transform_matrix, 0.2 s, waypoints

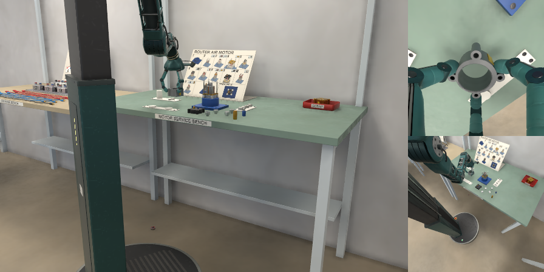R 364 405 935, 0 0 -100, -79 -62 0, 58, tips 0 -36 152, 32 18 152, -34 20 152. Base. Camera -343 -1164 1166, 47 84 -26, 87 -49 0
matrix: 0.619 -0.786 -0.002 0.364 -0.786 -0.619 0.001 0.405 -0.002 0.001 -1.000 0.935; gripper: 0.058; thumb: 0.000 -0.036 0.152; index: 0.032 0.018 0.152; middle: -0.034 0.020 0.152
base: 0.000 0.000 0.000

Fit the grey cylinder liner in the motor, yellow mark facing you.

matrix: 0.313 -0.950 -0.003 0.375 -0.950 -0.313 0.000 0.396 -0.001 0.002 -1.000 0.996; gripper: 0.043; thumb: 0.000 -0.024 0.148; index: 0.014 0.008 0.145; middle: -0.013 0.007 0.145
